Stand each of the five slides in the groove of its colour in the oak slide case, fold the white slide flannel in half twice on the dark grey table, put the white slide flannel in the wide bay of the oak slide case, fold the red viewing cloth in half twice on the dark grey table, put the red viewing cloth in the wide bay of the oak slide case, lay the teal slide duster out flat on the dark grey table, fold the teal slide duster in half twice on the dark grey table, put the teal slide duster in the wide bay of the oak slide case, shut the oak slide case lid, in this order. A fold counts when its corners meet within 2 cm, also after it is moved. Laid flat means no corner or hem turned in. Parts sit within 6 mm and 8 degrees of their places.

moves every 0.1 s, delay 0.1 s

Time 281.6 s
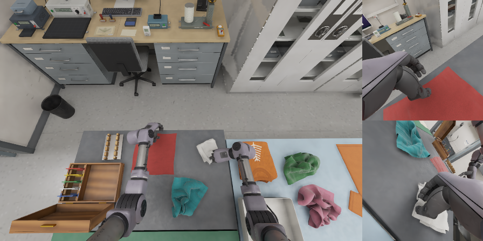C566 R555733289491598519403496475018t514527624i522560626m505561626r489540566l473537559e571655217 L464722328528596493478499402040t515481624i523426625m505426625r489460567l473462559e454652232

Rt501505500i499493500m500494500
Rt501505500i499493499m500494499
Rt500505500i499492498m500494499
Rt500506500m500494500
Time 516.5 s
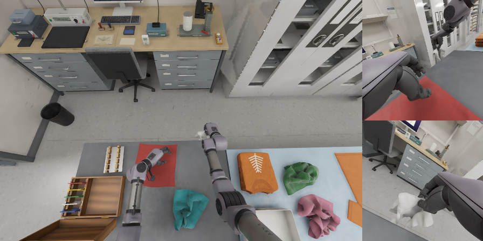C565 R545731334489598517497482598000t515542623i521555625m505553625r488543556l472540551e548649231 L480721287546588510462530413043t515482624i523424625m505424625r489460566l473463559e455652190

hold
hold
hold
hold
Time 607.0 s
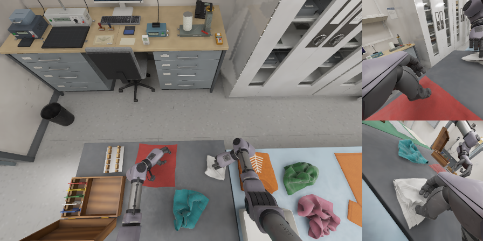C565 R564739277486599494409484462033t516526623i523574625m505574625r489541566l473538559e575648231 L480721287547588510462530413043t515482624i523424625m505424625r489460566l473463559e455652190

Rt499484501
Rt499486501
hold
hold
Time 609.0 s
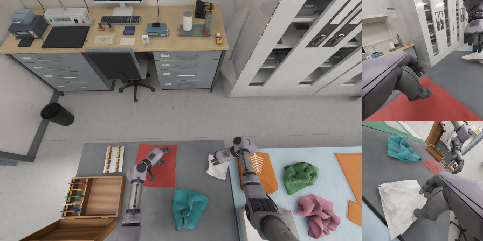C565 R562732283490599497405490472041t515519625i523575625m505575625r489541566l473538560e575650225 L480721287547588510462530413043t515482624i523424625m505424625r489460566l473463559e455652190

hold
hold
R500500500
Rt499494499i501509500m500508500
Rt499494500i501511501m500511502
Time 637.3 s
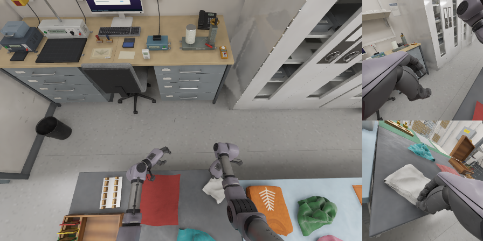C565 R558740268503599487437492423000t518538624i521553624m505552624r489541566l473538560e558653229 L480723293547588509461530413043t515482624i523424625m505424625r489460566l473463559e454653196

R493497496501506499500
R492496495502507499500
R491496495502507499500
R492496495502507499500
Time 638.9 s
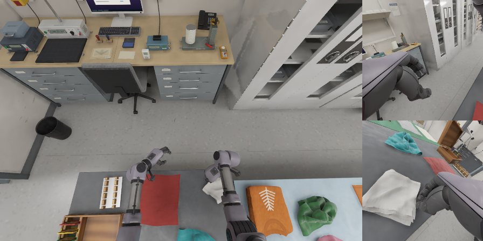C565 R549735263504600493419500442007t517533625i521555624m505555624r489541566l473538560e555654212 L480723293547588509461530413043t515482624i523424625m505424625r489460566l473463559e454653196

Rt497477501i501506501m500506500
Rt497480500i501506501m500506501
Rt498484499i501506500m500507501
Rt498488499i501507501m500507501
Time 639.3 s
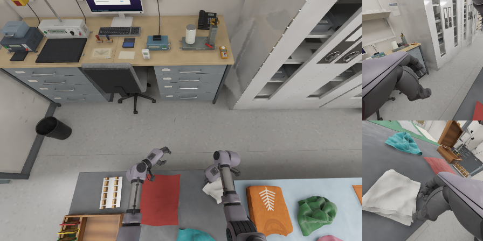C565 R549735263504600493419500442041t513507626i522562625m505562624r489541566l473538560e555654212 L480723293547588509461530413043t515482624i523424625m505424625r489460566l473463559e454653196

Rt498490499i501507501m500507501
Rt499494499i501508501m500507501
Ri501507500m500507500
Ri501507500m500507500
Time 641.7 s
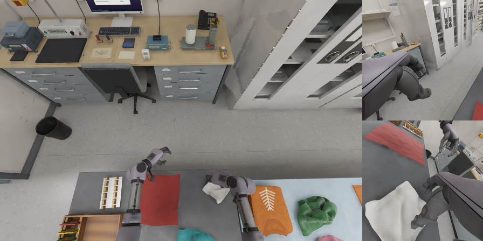C565 R553735256500600494409502542079t511494624i524588625m505588626r489541566l473538560e569649182 L480723293547588509461530413043t515482624i523424625m505424625r489460566l473463559e454653196

R502501496501518499500
R502501496502517500500
R502500496501517500500
R502500496501517499500
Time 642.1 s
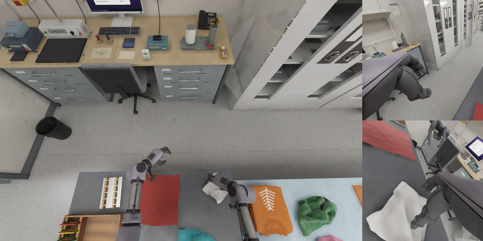C565 R554735254499600496423502564079t511494624i524588625m505588626r489541566l473538560e567646175 L480723293547588509461530413043t515482624i523424625m505424625r489460566l473463559e454653196

R502500496501517499500
R502501495501517499500
R502500496501517500500
R502500496501517500500
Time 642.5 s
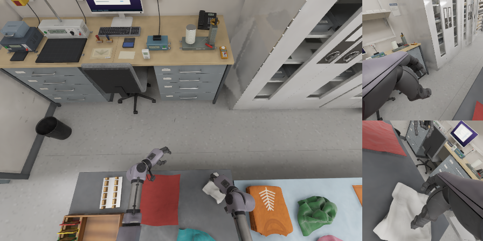C565 R555735253499600497443502582079t511494624i524588625m505588626r489541566l473538560e563643169 L480723293547588509461530413043t515482624i523424625m505424625r489460566l473463559e454653196

R502500497501517499500
R502501496501518499500
R502501496501518499500
R502501495501517499500
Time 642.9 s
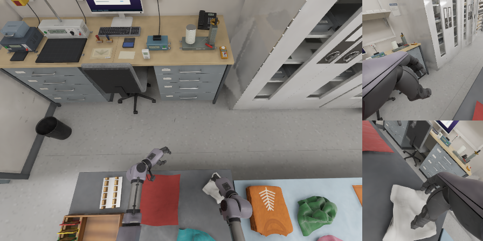C565 R556735251499600499463501593079t511494624i524588625m505588626r489541566l473538560e557641165 L480723293547588509461530413043t515482624i523424625m505424625r489460566l473463559e454653196

R502501496501517499500
R502500496501517499500
R503500496501518499500
R502500496501516500500
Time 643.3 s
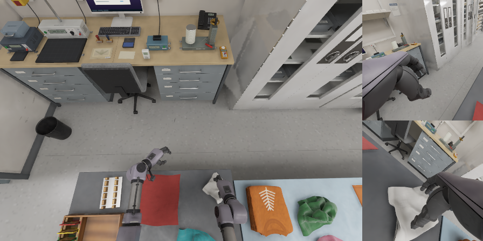C565 R557736249500600500491500600079t511494624i524588625m505588626r489541566l473538560e550639163 L480723293547588509461530413043t515482624i523424625m505424625r489460566l473463559e454653196

R500501498500510500500
hold
hold
hold
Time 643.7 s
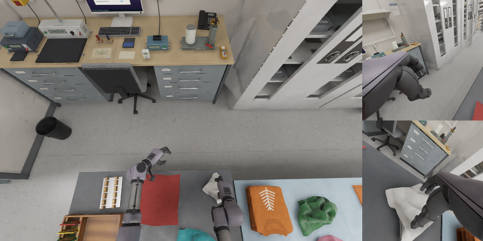C565 R557736249500600500503500600079t511494624i524588625m505588626r489541566l473538560e547638162 L480723293547588509461530413043t515482624i523424625m505424625r489460566l473463559e454653196

R500504500500500499500
R500508500501500498500
R500510500501501498500
R500509500500500498500
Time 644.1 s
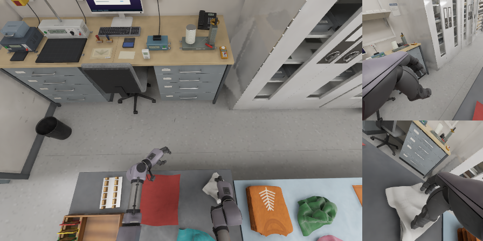C565 R558738249502600501504499600079t511494624i524588625m505588626r489541566l473538560e547639163 L480723293547588509461530413043t515482624i523424625m505424625r489460566l473463559e454653196

R500507500
R500505500
R500504500
R500503500
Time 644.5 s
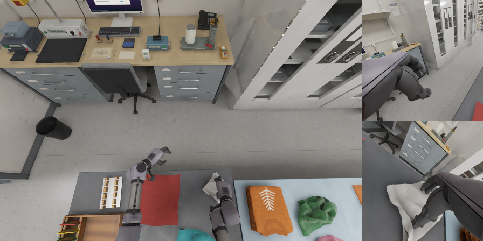C565 R558741249503600501503499600079t511494624i524588625m505588626r489541566l473538560e547640165 L480723293547588509461530413043t515482624i523424625m505424625r489460566l473463559e454653196

hold
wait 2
Ri501505500m500508500
Ri500500501m500511500
Rm500511500
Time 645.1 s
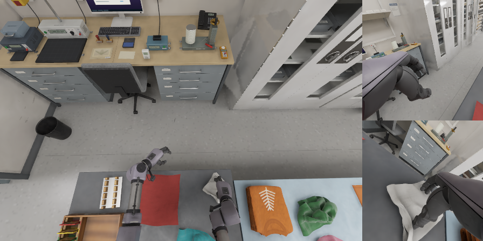C565 R558741249503600501503499600080t511494624i524589626m505589625r489541566l473538560e548640165 L480723293547588509461530413043t515482624i523424625m505424625r489460566l473463559e454653196

Ri500500501m500510499
R500502499m500508500
Ri500502500m500506500
Ri500503500m500504500
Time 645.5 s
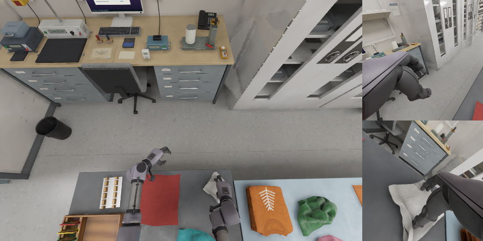C565 R557741249503600501503498600087t511494624i524590627m505602625r489541566l473538560e548640165 L480723293547588509461530413043t515482624i523424625m505424625r489460566l473463559e454653196

Ri500503500
hold
Ri500503500
hold
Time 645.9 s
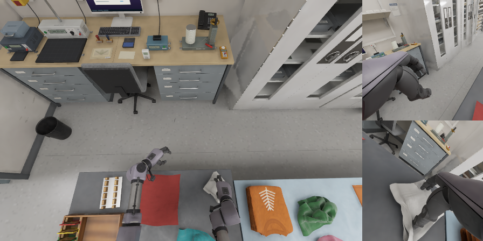C565 R557741249503600501503498600090t511494624i525593627m505605625r489541566l473538560e548640165 L480723293547588509461530413043t515482624i523424625m505424625r489460566l473463559e454653196

Ri500503500
Ri500504500
Ri500504499
R500501500i501507498
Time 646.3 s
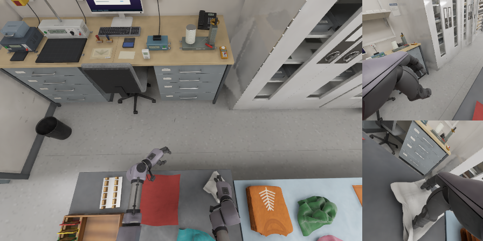C565 R558741249503600501503499600092t511494624i525597627m505606625r489541566l473538560e548640165 L480723293547588509461530413043t515482624i523424625m505424625r489460566l473463559e454653196

Ri501508498
R500500499i501506498
Ri501506498
Ri501505498
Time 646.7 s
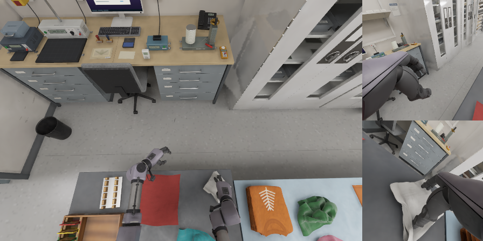C565 R558741249503600501503499600093t511495624i525600626m505606625r489541566l473538560e548640165 L480723293547588509461530413043t515482624i523424625m505424625r489460566l473463559e454653196

R500499500
R500495500
R501491500
R504492499498500501500
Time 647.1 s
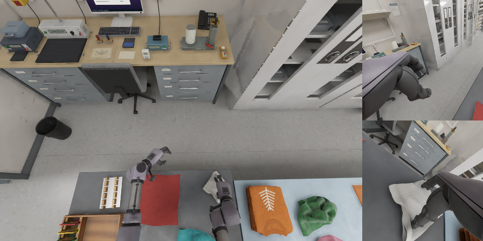C565 R558740249503600501503499600094t511495624i525601626m505606625r489541566l473538560e547640164 L480723293547588509461530413043t515482624i523424625m505424625r489460566l473463559e454653196

R505493498497499503500
R506493498497498505500
R506494497496497505500
R506494498496497505500
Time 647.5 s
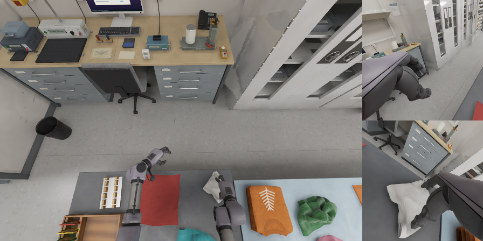C565 R560736248498600497502503600094t511495624i525601626m505606625r489541566l473538560e549639162 L480723293547588509461530413043t515482624i523424625m505424625r489460566l473463559e454653196

R505494498496498504500
R503496499498499503500
hold
R500500500500500500500
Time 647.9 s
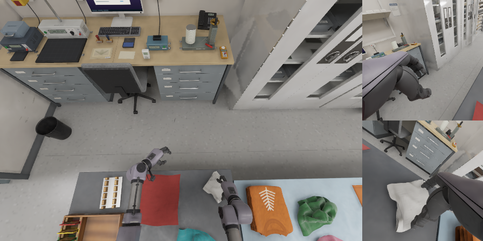C565 R561734247493599493498507600094t511495624i525601626m505606625r489541566l473538560e554638161 L480723293547588509461530413043t515482624i523424625m505424625r489460566l473463559e454653196

hold
hold
Rt501505500m500493501
Rt502511501i500502499m500489501
Rt503520502i499489503m500489501
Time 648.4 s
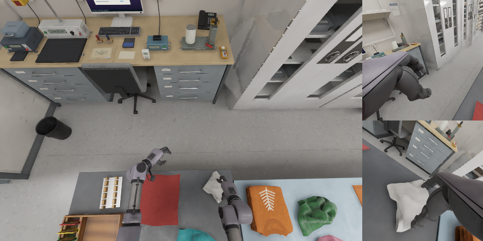C565 R561735247493600493499507600094t511495625i525601626m505606625r489541566l473538560e554638161 L480723293547588509461530413043t515482624i523424625m505424625r489460566l473463559e454653196

Rt503521501m500492502
Rt502517499i499489502m500493502
Rt502511498i499489501m500493501
Ri499489501m500491501
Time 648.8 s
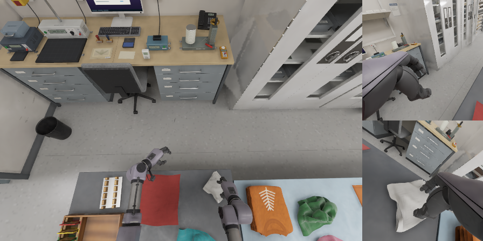C565 R561735247493600493499507600055t515519626i524588629m505592628r489541566l473538560e554638161 L480723293547588509461530413043t515482624i523424625m505424625r489460566l473463559e454653196

Ri499489500m500492500
Ri499489500m500492500
Ri499490499m500492500
Ri499493499m500492500
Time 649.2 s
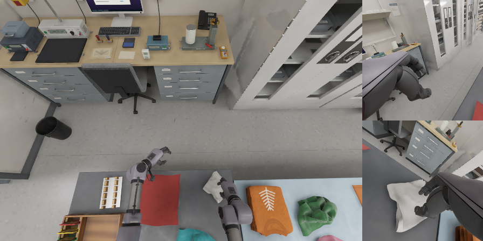C565 R561735247493600493499507600038t516525624i523573629m505581628r489541566l473538560e554638161 L480723293547588509461530413043t515482624i523424625m505424625r489460566l473463559e454653196

Rm500492499
R500500501i500496499m500492499
R500500503500501500500i500495499m500492499
R501500506500502499500i500495499m500493499
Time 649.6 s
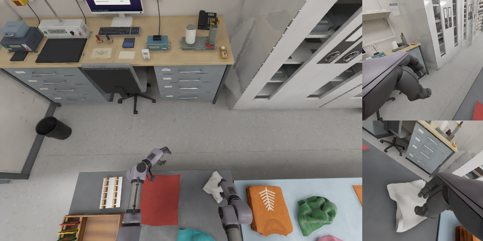C565 R561735247493600493499507600028t516525624i522565628m505571627r489541566l473538560e554638162 L480723293547588509461530413043t515482624i523424625m505424625r489460566l473463559e454653196

R501500509499502499500i500496499m500493499
R501501510499502499500m500493499
R501501511500503499500m500493499
R501500511500504499500i500499499
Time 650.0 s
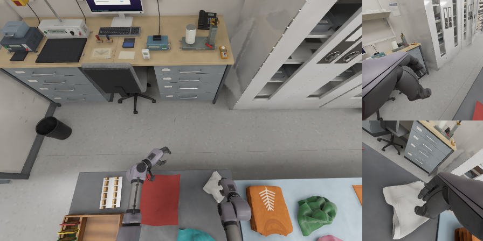C565 R562735250494600492502508600021t516525624i522560627m505561626r489541566l473538560e554640164 L480723293547588510461530413043t515482624i523424625m505424625r489460566l473463559e454653196

R501500512500504499500i500499499
R502500513500503499500i500498499
R502500513499503499500
R501501512499504498500
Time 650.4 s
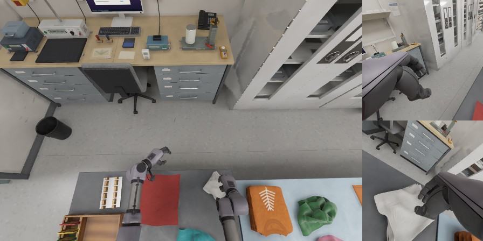C565 R562735256495600493507508599018t516525624i521558626m505557626r489541566l473538560e553642168 L480723293547588510461530413043t515482624i523424625m505424625r489460566l473463559e454653196

R501501513500504498500
R501500513500503499500
R502500512500503499500
R501500511500503499500
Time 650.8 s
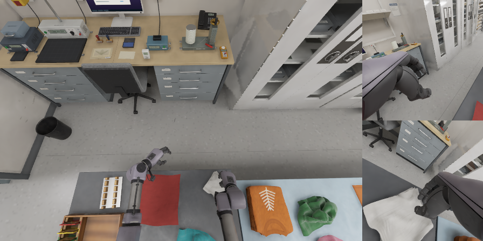C565 R563735261496600492512509599017t516525624i521557626m505557626r489541566l473538560e551645172 L480723293547588510461530413043t515482624i523424625m505424625r489460566l473463559e454653196

R500501510499503499500
R501501510499503499500
R501500509500503499500
R501500508500502499500
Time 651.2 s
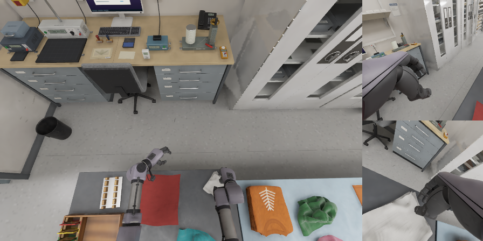C565 R563735265497600491517509598017t516525624i521557626m505557626r489541566l473538560e551646176 L480723293547588510461530413043t515482624i523424625m505424625r489460566l473463559e454653196

hold
R501500502
hold
hold
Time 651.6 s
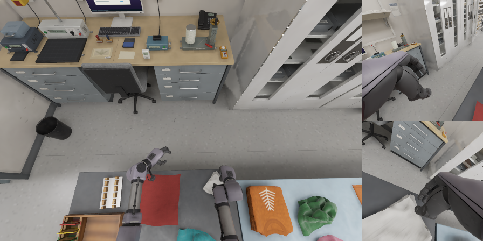C565 R564735268498600491519509598017t516525624i521557626m505557626r489541566l473538560e550647178 L480723293547588509461530413043t515482624i523424625m505424625r489460566l473463559e454653196

hold
R501500500 B500501500
R503500500 B500503500
R505500500 B500505500
R507500500 B500507500
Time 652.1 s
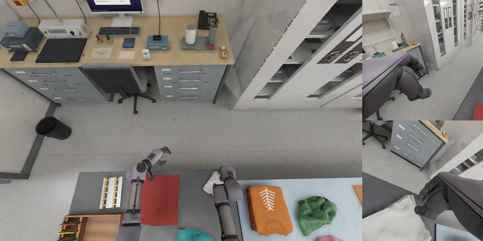C565 R564735268498600491519509598017t516525624i521557626m505557626r489541566l473538560e551647178 L480723293547588509461530413043t515482624i523424625m505424625r489460566l473463559e453653196

R509500500 B500509500
R510500500 B500511500
R511500500 B500512500
R513500500 B500513500
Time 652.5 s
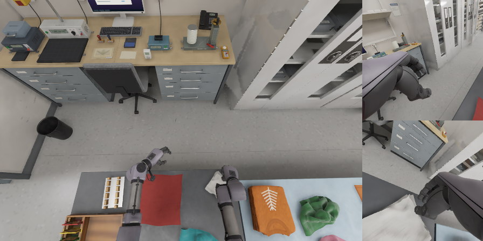C566 R565734264498600491519509598017t516525624i521557626m505557626r489541566l473538560e551646174 L476721288547588510461530413043t515482624i523424625m505424625r489460566l473463559e450652192

R515500500 B500514500
R515500501 B500515500
R515500501 B501516500
R516500501 B501516500
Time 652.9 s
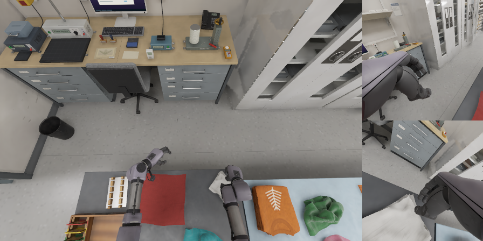C565 R571735267498600491519509598017t516525624i521557626m505557626r489541566l473538560e557647177 L477722292547588509460530413043t515482624i523424625m505424625r489460566l473463559e450653195

R516500500 B500516499
R516500500 B500516499
R515500500 B500516500
R514500501 B500515500
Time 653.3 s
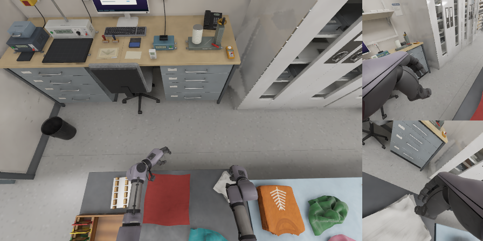C566 R578734262498600491519509598017t516525624i521557626m505557626r489541566l473538560e565646171 L477721286547588510461530413043t515482624i523424625m505424625r489460566l473463559e451652189

R514500501 B500513500
R513500500 B500512500
R511499501 B500511500
R508500500 B500509500
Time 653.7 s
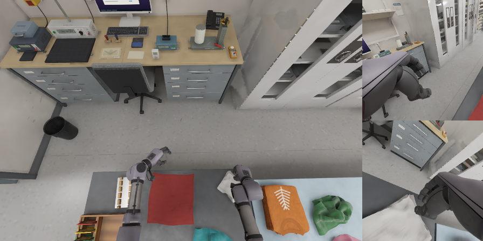C566 R584735263498600491519509598017t516525624i521557626m505557626r489541566l473538560e570646174 L477722287547588510461530413043t515482624i523424625m505424625r489460566l473463559e451653191

R507500500 B500507500
R507500500 B500505500
R504500500 B500504500
hold
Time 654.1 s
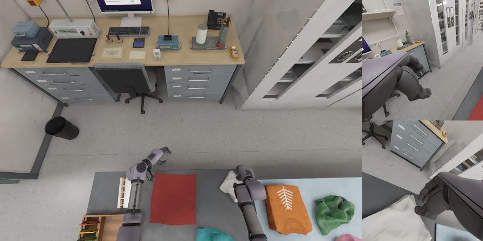C567 R589735260498600491518509598017t516525624i521557626m505557626r489541566l473538560e575646170 L479723284547588510461530413043t515482624i523424625m505424625r489460566l473463559e453653187

R500500500
hold
hold
hold
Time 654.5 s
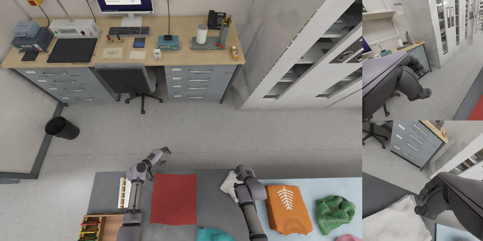C567 R590735260498600491518509598017t516525624i521557626m505557626r489541566l473538560e576646170 L479723284547588510461530413043t515482624i523424625m505424625r489460566l473463559e453653187

R498500500500506500500
R497500500500512499500
R496501500500514499500
R496501500500514499500
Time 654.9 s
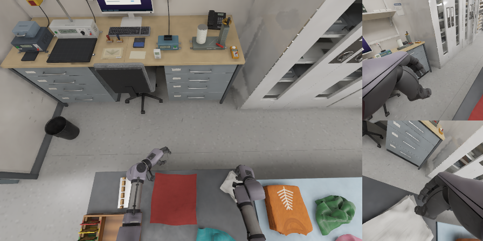C567 R589735260498600491524509597017t516525624i521557626m505557626r489541566l473538560e573646170 L479723284547588510461530413043t515482624i523424625m505424625r489460566l473463559e453653187

R497501501501513499500
R497501500501514499500
R496501500500514499500
R496500500500514499500
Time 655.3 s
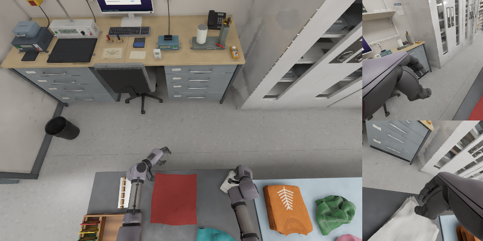C567 R588736260497600492546508588017t516525624i521557626m505557626r489541566l473538560e568648171 L479723284547588510461530413043t515482624i523424625m505424625r489460566l473463559e453653187

R496500500500514499500
R497501500500514499500
R497501500500513499500
R497500500500514499500
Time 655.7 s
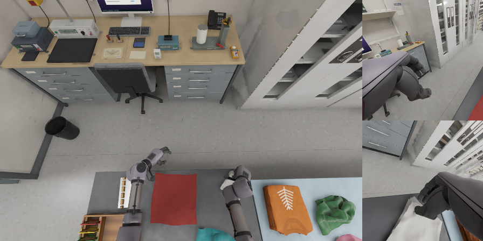C567 R586736260497600493564507577017t516525624i521557626m505557626r489541566l473538560e563649173 L479723284547588510461530413043t515482624i523424625m505424625r489460566l473463559e453653187

R496501500500514499500
R496501500500513499500
R498500500500508500500
hold
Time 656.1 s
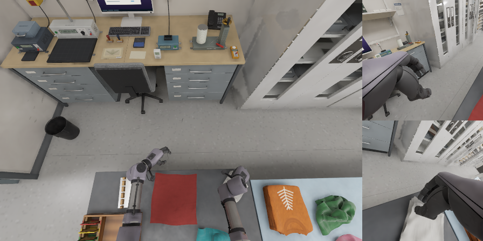C567 R585736260497600494578506562017t516525624i521557626m505557626r489541566l473538560e558650175 L479723284546588510461530413043t515482624i523424625m505424625r489460566l473463559e453653187

R500500500500500500500
hold
R500501500
R500503500
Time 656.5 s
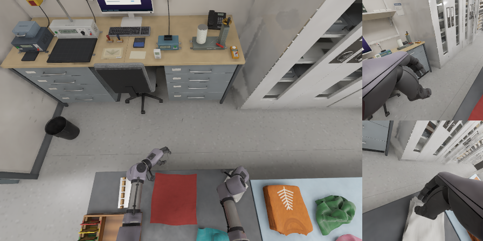C567 R584736260497600494579506560017t516525624i521557626m505557626r489541566l473538560e558650176 L479723284547588510461530413043t515482624i523424625m505424625r489460566l473463559e453653187

R500505501
R499507501
R500506501
R500506501
